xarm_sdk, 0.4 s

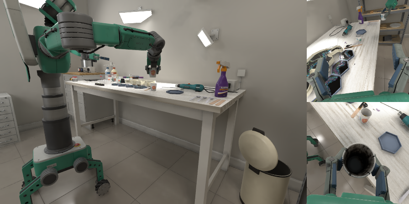R 477 -493 956, 45 62 -64, 81 -59 0, 42. L 412 94 1053, 48 -86 -19, -87 -49 2, 116. Base. Camera -83 -1180 974, 62 75 -23, 77 -64 1
right.set_servo_cartesian([477.3, -493.2, 956.5, 179.9, -49.9, 53.9])
right.set_gripper_position(309)
left.set_servo_cartesian([412.1, 94.1, 1053.3, 174.8, -78.9, -55.4])
left.set_gripper_position(850)
base.move(0.0, 0.0, 0.0)

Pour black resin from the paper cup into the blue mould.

right.set_servo_cartesian([477.5, -494.3, 955.9, 179.8, -49.9, 53.9])
right.set_gripper_position(305)
left.set_servo_cartesian([412.4, 93.0, 1053.3, 174.8, -78.9, -55.4])
base.move(37.3, -106.8, 5.4)
